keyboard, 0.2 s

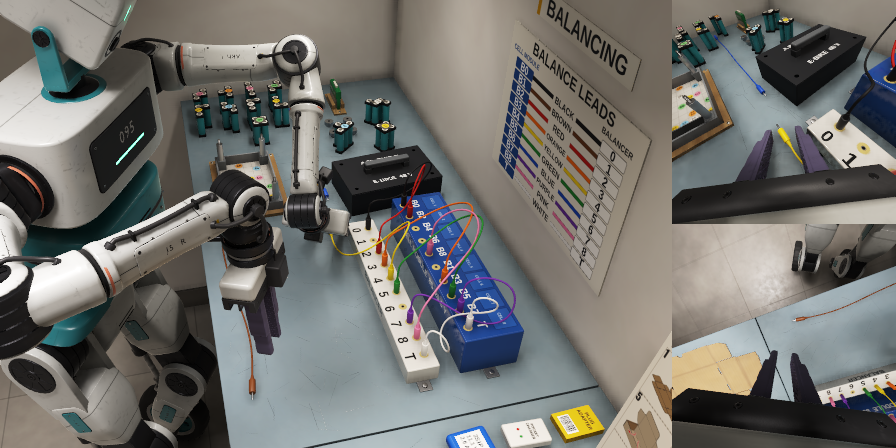R -100 789 705, 9 100 -2, 25 0 97, 24. L -12 965 1183, 17 71 68, 97 0 -25, 41. Base. Camera 982, 0 63 78, 100 0 0

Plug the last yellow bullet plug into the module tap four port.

L> x40
